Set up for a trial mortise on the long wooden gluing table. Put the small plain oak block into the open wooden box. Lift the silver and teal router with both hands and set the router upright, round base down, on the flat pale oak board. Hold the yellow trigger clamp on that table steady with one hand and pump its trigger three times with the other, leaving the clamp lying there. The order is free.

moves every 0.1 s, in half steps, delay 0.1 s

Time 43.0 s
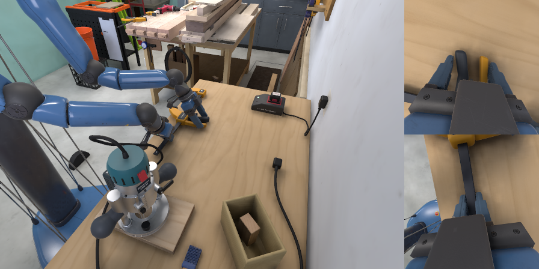C541 R469657424518586547593500464019e387578372 L504656449549586489477501403078e395598454

L500500500
hold
L500498500500500500464
L501498506
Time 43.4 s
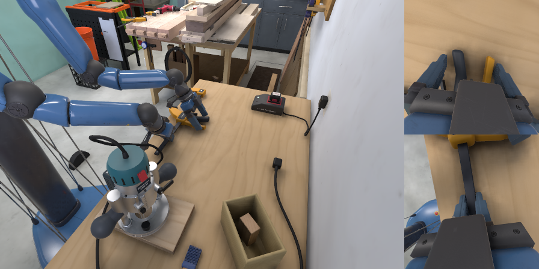C541 R469658424518586547594500465019e387578373 L504656449549586488475501403094e395598454

L504500513
hold
L501498504
hold
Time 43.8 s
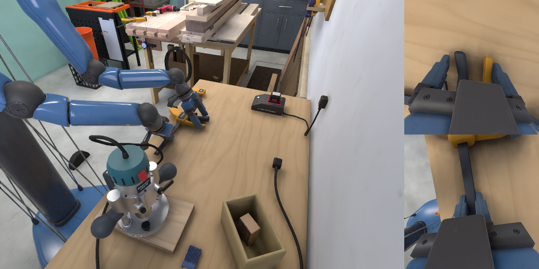C541 R469658424518586547594500465019e388578373 L504656450549586488475501403077e396598454

L495500495500502500490
L494500497500502500490
L494500497500504500520
L495500493
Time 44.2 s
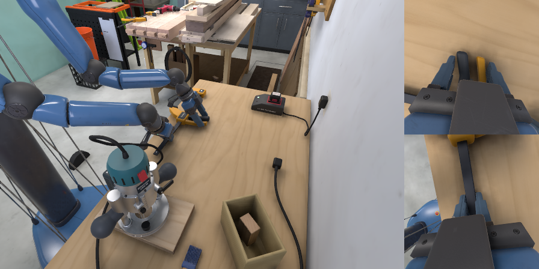C541 R468658424518586547593500464019e387578372 L505656451550586489477501403064e396598454

L493500489500506502530
hold
hold
L500498500
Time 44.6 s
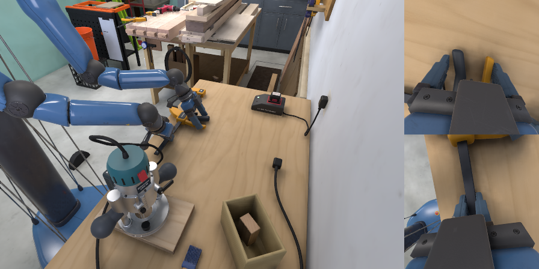C541 R469658424518586547594500465019e388577373 L504656450549587488476500403092e396598454

L500498502500502500465
L501498506
L505498511
L503498508
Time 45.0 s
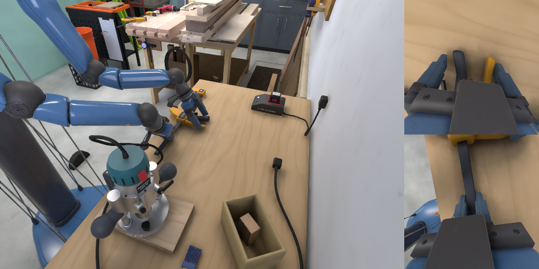C541 R469658424518586547594500465019e387578373 L504656450549587488475501403094e396598454

hold
L499500504
L497500496500502500490
L495500495502502500490
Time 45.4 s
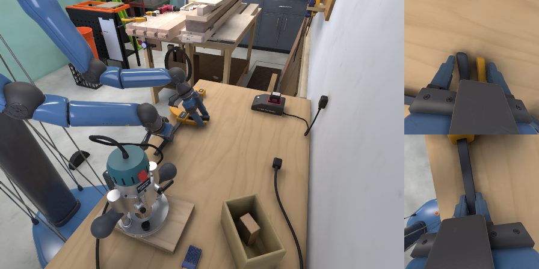C541 R468658424518587547593500464019e387578372 L505656452549586488476501403065e397598455

L495500495500504500520
L493500493
L493500491500506500530
L497500496
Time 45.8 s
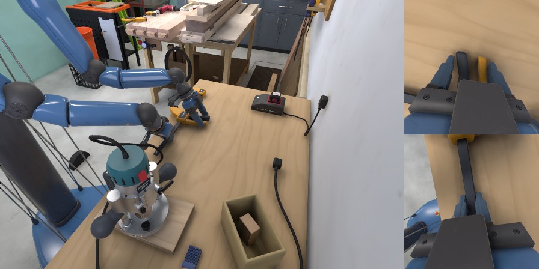C541 R468658424518587547593500464019e387578373 L505656451549586489477500403075e396598454

hold
hold
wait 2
R500498500500500500528
hold
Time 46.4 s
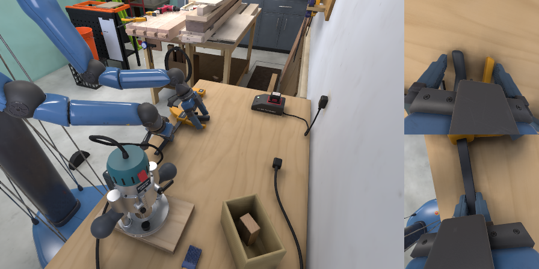C541 R469658424518587547594500465019e388578373 L504656451549586488475501403094e396598454

hold
hold
hold
R498500500
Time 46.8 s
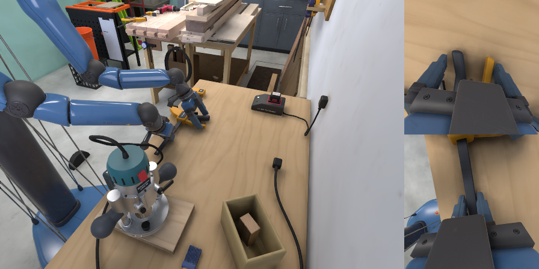C541 R469657424518587547594500465030e388577373 L504656451549586488475501403094e396598454

hold
hold
hold
hold
R500490500 L498490500
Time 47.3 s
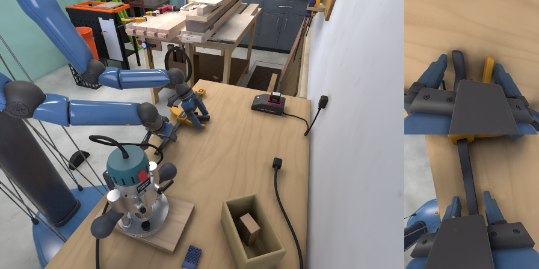C541 R469657424518587547594500465047e387578373 L504656451549586488475501403094e396598454

R500478500 L498478500
R500460500500498498500 L500458500
R498442500500496498500 L500440500
R498424500499492496500 L500424500502502500500
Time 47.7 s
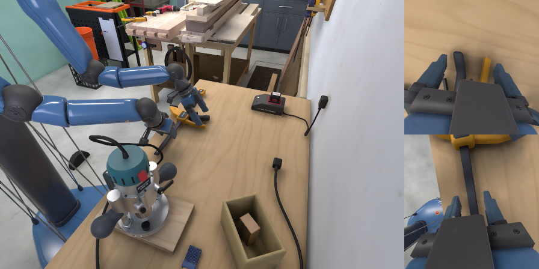C541 R469651424518586547594499466047e385580372 L504649451549586488475501403094e395598454

R498418500497486492500 L500418500504506501500
R500430500497482490500 L500430500504506501500
R500450500497482492500 L500450500502504500500
R502474500497488496500 L500474500
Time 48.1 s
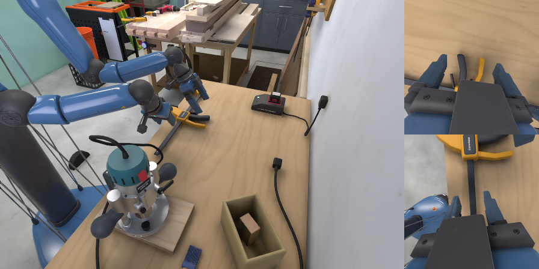C541 R468635424518586547597493476047e382583371 L504634451549586488472503404094e397598454

L500492500500502500500
R500500502
hold
hold
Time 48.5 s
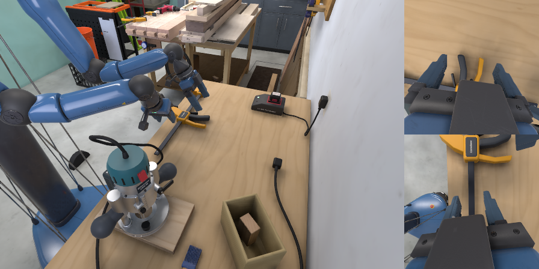C541 R469633424518587547598491480047e382582371 L504632451549587488470503405094e398598454

hold
hold
hold
hold
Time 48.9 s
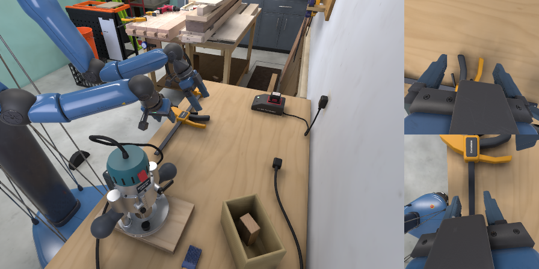C541 R469633424518586547597491480047e382582371 L504632450549587488470503405094e398598454

hold
hold
hold
hold
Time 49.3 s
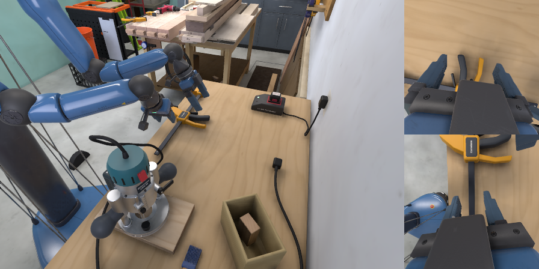C541 R469633424518586547597491480047e382582371 L504632450549587488470503405094e398598454

done
